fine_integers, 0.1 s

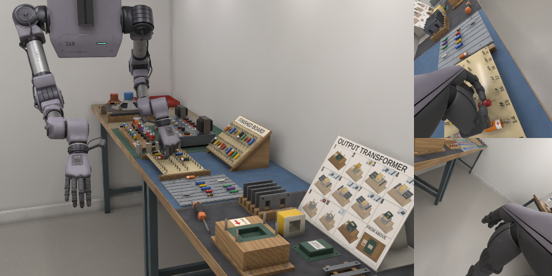R 621 -38 901, 0 -1 -100, 100 0 0, 96, tips 15 -12 123, 26 105 124, 5 106 125, -16 106 122, -40 102 103. L 102 302 848, -26 -7 -96, -90 -34 27, 0, tips 15 -35 108, 22 -56 109, 5 -45 63, -12 -43 56, -28 -41 51. Base. Camera 2176 -24 1516, -94 23 -27, 24 97 1
62062,-3818,90082,22154,22142,-104,9600,1503,-1206,12306,2592,10542,12444,500,10633,12532,-1610,10618,12174,-3972,10202,10319,10178,30177,84812,23958,-16693,-2610,43,1495,-3491,10850,2168,-5599,10913,500,-4470,6306,-1181,-4318,5569,-2783,-4056,5100,0,0,0

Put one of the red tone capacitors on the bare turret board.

62067,-3819,90088,22154,22142,-103,9600,1499,-1201,12307,2591,10539,12445,500,10631,12533,-1610,10615,12175,-3972,10200,10320,9720,30167,84394,23791,-16854,-2380,43,1594,-4087,10562,2075,-4974,10535,500,-4478,6307,-1172,-4327,5571,-2764,-4067,5102,-22,0,-1
